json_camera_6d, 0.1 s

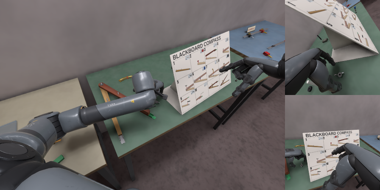R 315 -50 479, -50 53 68, 8 -75 65, 71, tips 17 -13 122, 29 105 124, 6 44 75, -13 40 67. L 72 11 684, 4 64 77, -46 69 -55, 35, tips 17 -9 124, 26 -77 125, 6 -43 75, -13 -40 67. Base. Head 19 49. Camera 570, 0 -66 -75
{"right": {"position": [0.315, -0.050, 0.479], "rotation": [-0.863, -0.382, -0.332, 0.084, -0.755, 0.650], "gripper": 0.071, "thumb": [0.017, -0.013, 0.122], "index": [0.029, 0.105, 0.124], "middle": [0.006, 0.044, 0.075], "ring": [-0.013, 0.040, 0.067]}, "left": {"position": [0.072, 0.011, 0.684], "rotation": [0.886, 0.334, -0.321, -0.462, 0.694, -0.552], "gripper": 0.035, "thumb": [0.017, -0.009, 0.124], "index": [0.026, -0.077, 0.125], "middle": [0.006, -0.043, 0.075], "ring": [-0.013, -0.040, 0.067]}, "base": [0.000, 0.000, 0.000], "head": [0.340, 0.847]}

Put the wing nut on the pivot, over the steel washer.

{"right": {"position": [0.315, -0.050, 0.479], "rotation": [-0.863, -0.381, -0.332, 0.084, -0.755, 0.650], "gripper": 0.070, "thumb": [0.017, -0.013, 0.122], "index": [0.029, 0.105, 0.124], "middle": [0.006, 0.044, 0.075], "ring": [-0.013, 0.040, 0.066]}, "left": {"position": [0.072, 0.011, 0.684], "rotation": [0.886, 0.334, -0.321, -0.462, 0.694, -0.552], "gripper": 0.023, "thumb": [0.017, -0.019, 0.124], "index": [0.026, -0.073, 0.125], "middle": [0.006, -0.044, 0.074], "ring": [-0.013, -0.040, 0.067]}, "base": [0.000, 0.000, 0.000], "head": [0.340, 0.847]}
